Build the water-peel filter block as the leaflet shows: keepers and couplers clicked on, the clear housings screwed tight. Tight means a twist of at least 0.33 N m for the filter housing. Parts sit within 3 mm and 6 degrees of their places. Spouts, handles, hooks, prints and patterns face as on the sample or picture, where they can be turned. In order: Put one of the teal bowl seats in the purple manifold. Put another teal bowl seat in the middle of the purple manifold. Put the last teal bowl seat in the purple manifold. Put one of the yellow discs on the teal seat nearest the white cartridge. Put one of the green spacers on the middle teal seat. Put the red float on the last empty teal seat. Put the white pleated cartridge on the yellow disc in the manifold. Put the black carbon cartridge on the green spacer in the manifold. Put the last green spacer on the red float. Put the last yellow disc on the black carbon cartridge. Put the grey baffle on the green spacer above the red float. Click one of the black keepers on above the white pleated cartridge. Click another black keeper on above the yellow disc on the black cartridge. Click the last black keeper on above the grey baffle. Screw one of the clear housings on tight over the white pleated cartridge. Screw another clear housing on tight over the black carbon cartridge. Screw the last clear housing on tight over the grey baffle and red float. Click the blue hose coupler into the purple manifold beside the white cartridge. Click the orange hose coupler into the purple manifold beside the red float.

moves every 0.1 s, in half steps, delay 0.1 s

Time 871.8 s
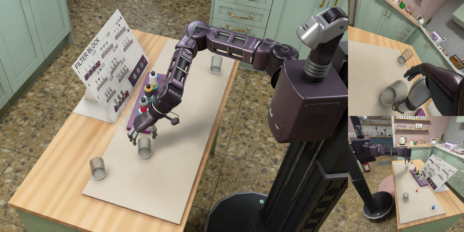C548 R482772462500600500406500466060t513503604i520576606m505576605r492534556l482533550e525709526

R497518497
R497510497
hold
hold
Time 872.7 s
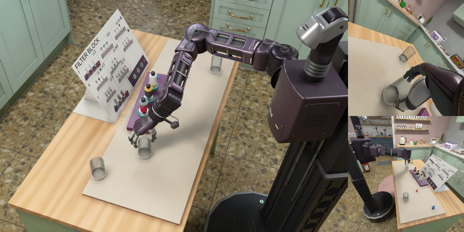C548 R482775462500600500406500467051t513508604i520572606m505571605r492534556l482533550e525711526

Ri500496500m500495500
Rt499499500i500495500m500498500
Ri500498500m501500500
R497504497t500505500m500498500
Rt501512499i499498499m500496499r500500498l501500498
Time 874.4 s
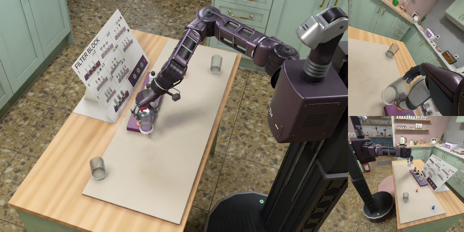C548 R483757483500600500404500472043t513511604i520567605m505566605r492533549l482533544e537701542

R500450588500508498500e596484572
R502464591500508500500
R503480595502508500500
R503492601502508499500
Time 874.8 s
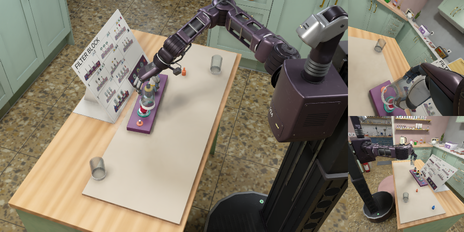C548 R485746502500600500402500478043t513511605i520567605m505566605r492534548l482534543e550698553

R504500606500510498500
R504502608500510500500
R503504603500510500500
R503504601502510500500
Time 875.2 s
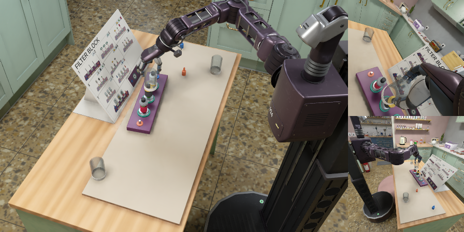C548 R486745525500600500401500484043t513511605i520567605m505566605r492534548l482534543e563700560

R504506589502508499500
R502508572500506498500
R499510549500504500500
R499510531502504500500t502513498r500501499l500501499
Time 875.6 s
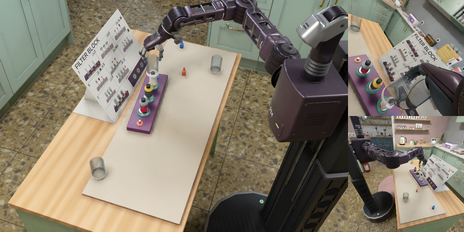C548 R487746545500600500400500490043t513511605i520567605m505566605r492534548l482534543e571702562

R499508514
hold
R499504498
hold
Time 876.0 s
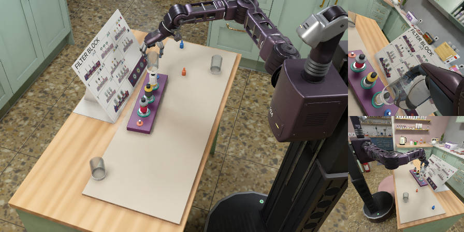C548 R487747550500600500400500492043t514511604i520567605m505566605r492535547l482535543e572703563

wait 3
R497502493t499513498r499501500
R498502491
hold
hold
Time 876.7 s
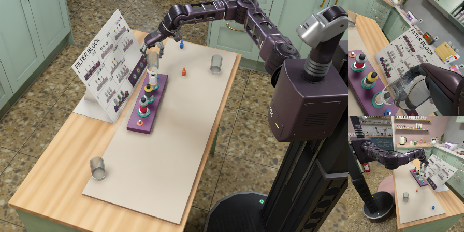C548 R487747550500600500400500492043t513511604i520567605m505566605r491536547l482535542e572703563

hold
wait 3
R499508498
R499516498
R499524498
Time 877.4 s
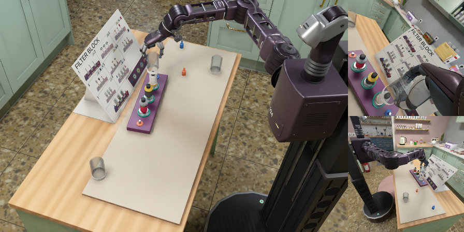C548 R487747550500600500400500492043t513511604i520567605m505566605r491536547l482535542e572703563

R497530497
R497540497
R499552496t502513499
R499554496
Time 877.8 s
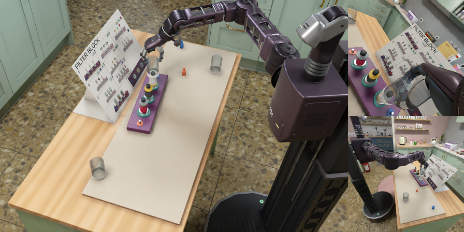C548 R487754550500600500400500492043t513511604i520567605m505566605r491536547l482535542e572703563

R497550495
R497542493498500500500
R499532494
R499522496
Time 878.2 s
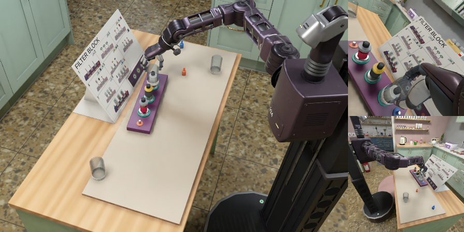C548 R487764550500600500400500492043t514511605i520567605m505566605r491536547l482535542e571705562

R499518496500502498500
R499510494500514498500t500513498
R499506496500528500500
R499506496500534500500
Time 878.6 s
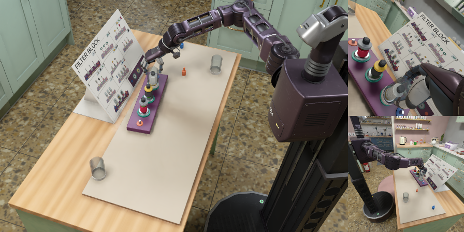C548 R487767550500600500400500496043t514511605i520567605m505566605r491536547l482535542e570705562

R499504496500536498500
R497506497500536498500
R497504497502534500500
R499504498502534500500
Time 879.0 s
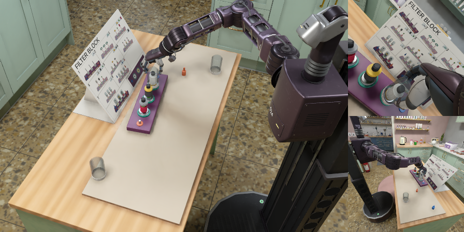C548 R487767550500600499402500522043t513511604i520567605m505566605r491536547l482535542e569705562

R497504497500534500500
R497504497500522500500
hold
hold
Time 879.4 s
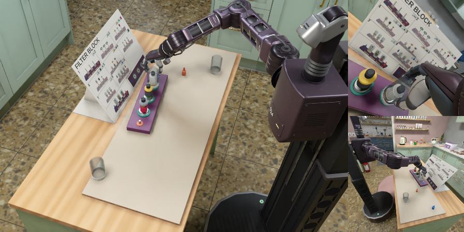C548 R487767550500600500410500543043t513510604i520567605m505566605r491536547l482535542e567705561

Rt501510499i499497500m500496499
R497500497t500503500i500499500m500499500
R497488497t500499500i500501500m500501500
R497478497t500497500i500503500m500503500
R490482498500494500500t500495500i500505500m500505500
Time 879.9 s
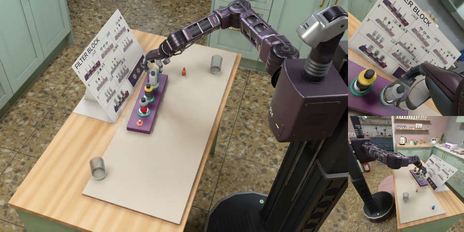C548 R487766550500600500410500543045t513509604i520567605m505567605r491536547l482535542e567705561

R481494496500488500500
R469502483500486498500
R464504471500486498500
R454504475500486500500
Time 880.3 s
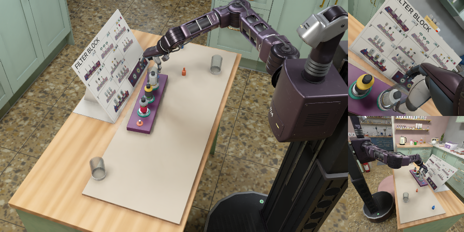C548 R484763549500600500407500537057t511502604i520572605m505571605r491536547l482535542e565705560

R450504493500486500500t502505500
R456504512500486500500t501506500
R467504529500486500500t499507500
R485504540500486500500t495507500
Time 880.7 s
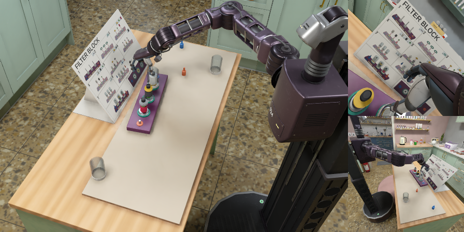C548 R475763547501600500404501527058t517501604i520572605m505571605r491536547l482535542e557705557

R502506544502486500500t492505500
R524506536502486500500t491502500
R538506521500486500500t493499500
R547506503500490500500t494494500
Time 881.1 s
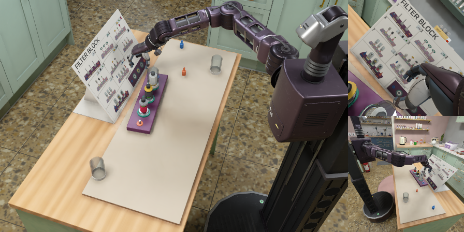C548 R474763555500600500401500517047t515513604i520572605m505571605r491536547l482535542e559705558

R549506483t497491500
R537504463t500490500
R519504451t502491500
R496506448t505494501
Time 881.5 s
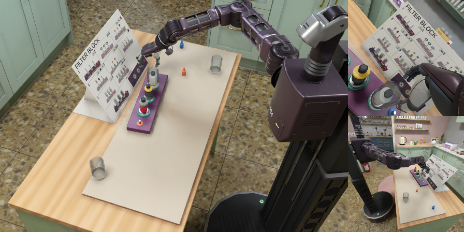C548 R484763554500600500401500513052t506507604i520572605m505571605r491536547l482535542e568705561

R476506453t506498501
R460504468t506501501
R452504487t505504501
R453504510t503506500
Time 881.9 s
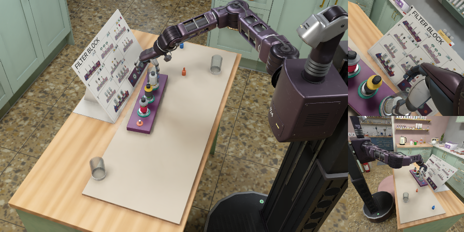C548 R481763545500600500401500512061t512498604i520572605m505571605r491536547l482535542e563705559

R460504530t500508500
R479504545t496509500
R499506549t493508500
R523508544t491503500
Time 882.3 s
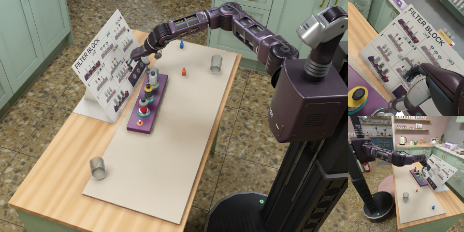C548 R473763549500600499401500513054t521505604i520572605m505571605r491536547l482535542e557706557

R540506530t490499500
R550506507t490494500
R551506485t493489500
R539506464t498488500
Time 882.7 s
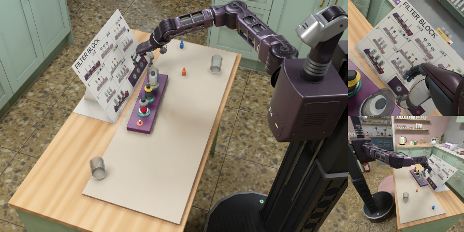C548 R479763556500600500401500513044t510515604i520572605m505571605r491536547l482535542e564706560

R523504454t502490500
R514504464t505493500
R514506483t506496501
Rt504502501m500501500r500499502l500499502
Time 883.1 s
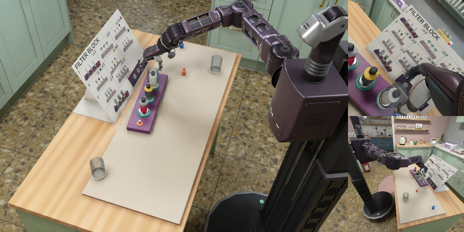C548 R486764550500600500401500513057t508502604i520572605m505571605r491536547l482535542e569706562

Rt503505501r500499503
R499502496r501497504l501498505
Rr500499505l500500503
Rt500502500l500500502
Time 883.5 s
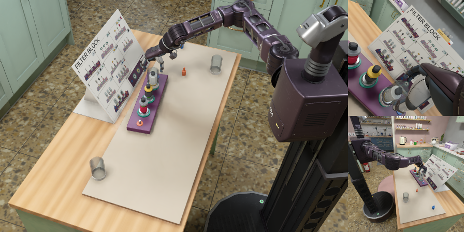C548 R487764549500600500401500513055t512504605i520572605m505572605r491534550l482534545e570705562

Rr500501503l500500501
Rr500500502l500500501
Rr500500502
R499504496l500500501
Rl501500501
R499504498l501499502
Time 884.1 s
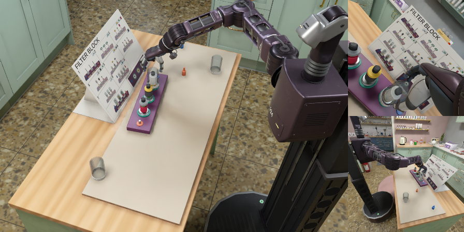C548 R487764549500600500401500513054t513506605i520572605m505572605r491534555l481534548e570705562

R499504498l501500501
Rl500500501
Rl500500501
R495504497
R486502497
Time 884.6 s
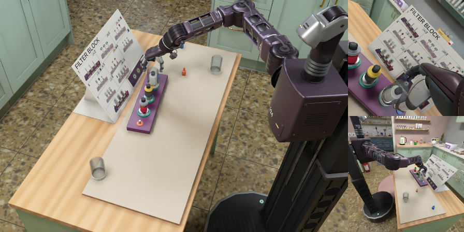C548 R487764550500600500401500513054t513506605i520572605m505572605r491534555l482533550e570705562

R478502487
R472502469
R463502465
R452504475t503506500
